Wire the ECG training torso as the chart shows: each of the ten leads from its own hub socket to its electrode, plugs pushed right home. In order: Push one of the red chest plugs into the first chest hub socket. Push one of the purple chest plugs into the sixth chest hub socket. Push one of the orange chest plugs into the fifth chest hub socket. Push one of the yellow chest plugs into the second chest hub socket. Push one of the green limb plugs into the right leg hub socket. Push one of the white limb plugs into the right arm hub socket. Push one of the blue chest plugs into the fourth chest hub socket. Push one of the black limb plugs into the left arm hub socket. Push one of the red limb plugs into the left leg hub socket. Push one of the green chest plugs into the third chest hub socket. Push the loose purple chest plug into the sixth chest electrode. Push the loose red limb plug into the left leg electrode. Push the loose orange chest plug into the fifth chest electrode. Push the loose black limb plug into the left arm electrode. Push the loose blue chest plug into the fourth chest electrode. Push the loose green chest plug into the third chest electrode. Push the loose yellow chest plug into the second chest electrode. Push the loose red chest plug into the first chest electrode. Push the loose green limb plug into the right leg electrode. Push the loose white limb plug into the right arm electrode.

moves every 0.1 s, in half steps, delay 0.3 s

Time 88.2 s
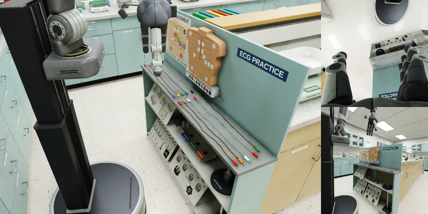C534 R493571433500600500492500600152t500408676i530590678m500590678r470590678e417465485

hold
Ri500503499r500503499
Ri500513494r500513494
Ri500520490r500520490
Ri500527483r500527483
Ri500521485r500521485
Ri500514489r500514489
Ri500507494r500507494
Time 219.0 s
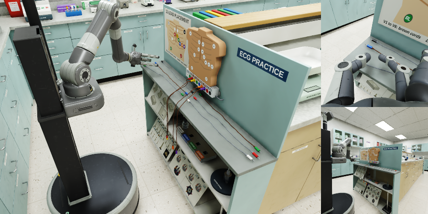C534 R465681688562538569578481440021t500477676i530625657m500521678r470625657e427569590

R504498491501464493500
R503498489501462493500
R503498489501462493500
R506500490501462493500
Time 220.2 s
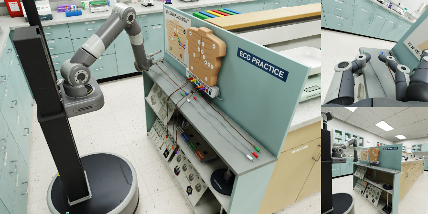C534 R464681682497533595592465515021t500477676i530624657m500521678r470625657e450572574

R499518498490470489500
R499514498491476491500
R499510498495482494500
hold
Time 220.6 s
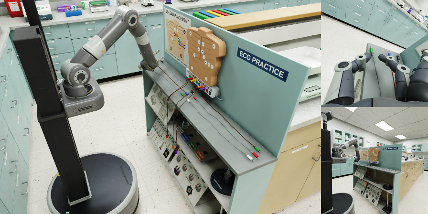C534 R464687681475542587580459543021t500477676i530624657m500521678r470625657e451575576

hold
hold
hold
hold
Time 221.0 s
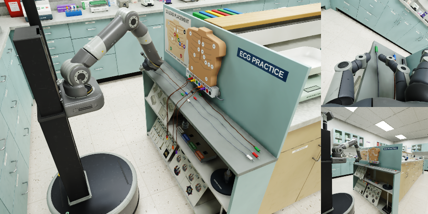C534 R464688681469545584575458550021t500477676i530624657m500521678r470625657e451576577

R497506515499498498500t500491500m500508500
R492514531499496498500t500488500m500511500
R487522548498492501500t500490500
R484526556500492500500e494544539
R487528548500494500500
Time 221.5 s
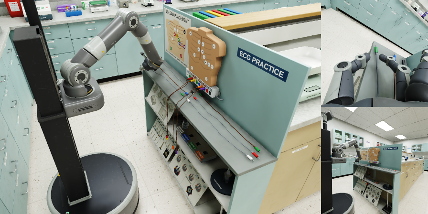C534 R463690685468545583574458552033t500471676i530624657m500527678r470625657e451579579

R490528532499496498500
R497526515
R499524503
R492514493
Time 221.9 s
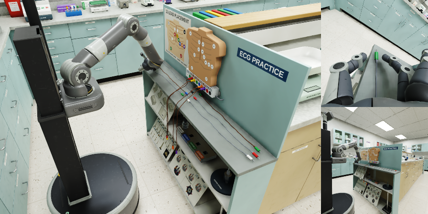C534 R460696695463546581571458556043t500466676i530624657m500532678r470625657e450588586

R484506486
R481500485
R484500486
R491498491
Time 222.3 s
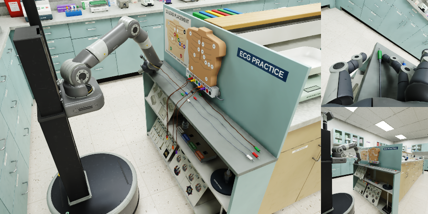C534 R458699694464546581571458556043t500466676i530624657m500532678r470625657e451589587

hold
R505496504
R508496507
R507496505
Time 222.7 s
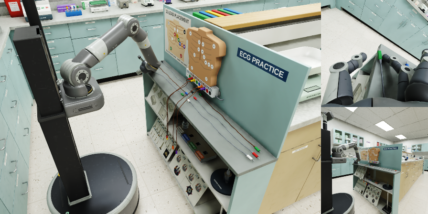C534 R456699692464546581571458556043t500466676i530624657m500533678r470625657e450587586

R503498501
hold
hold
hold
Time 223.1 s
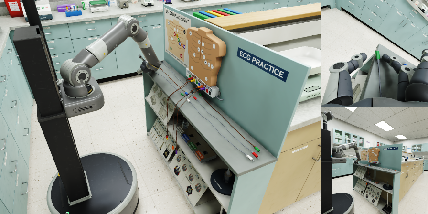C534 R457698693464546581571458556043t500466676i530624657m500533678r470625657e450588586

hold
hold
hold
hold
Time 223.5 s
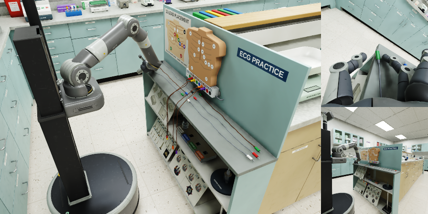C534 R457698693464546581571458556043t500466676i530624657m500533678r470625657e450588586

hold
hold
hold
hold
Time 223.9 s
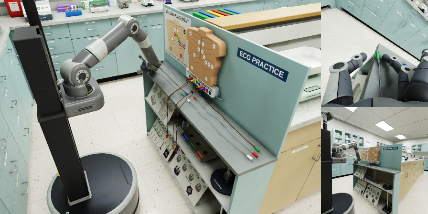C534 R457698693464546581571458556043t500466676i530624657m500533678r470625657e450588586

hold
hold
hold
hold
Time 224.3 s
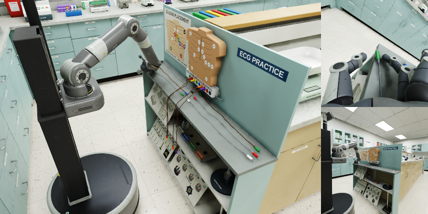C534 R457698693464546581571458556043t500466676i530624657m500533678r470625657e450588586

R503498501501498502500t500505500m500494500
R505494502t500508500m500492500
R505492502503498501500t500508498i500498502m500488497r500499501
R504492503t500503500i500501500m500497500r500500499
R504496503500498500500t500505500m500496500
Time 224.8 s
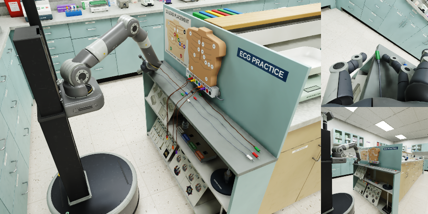C534 R457698693463546581571458556035t500469676i530624657m500528678r470625657e451588586

Rt500503501
Rt500502500m500499500r500503497
Rt500511496i500498502m500483494r500502498
Rt500502500i500500499m500499500r500505496
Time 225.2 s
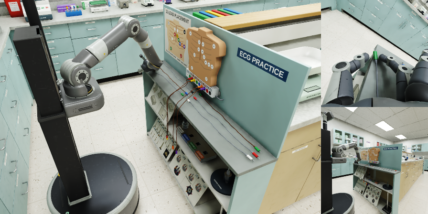C534 R458697694462545581570458557025t500474676i530625657m500523678r470621660e451589586

R499500498t500507498i500499501m500491497r500503497
R496500497t500497502i500503497m500508503r500505496
R494500497m500506502r500505496
R494500497i500503497
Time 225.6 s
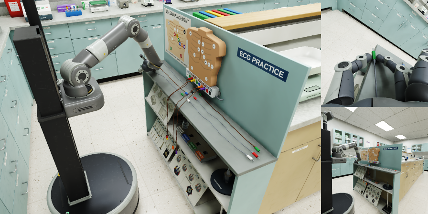C534 R458697693462545581570458557012t500480674i530622660m500515676r470620661e451589586

Ri500503497r500503497
hold
Ri500504496
Rt500504500i500503497m500496500
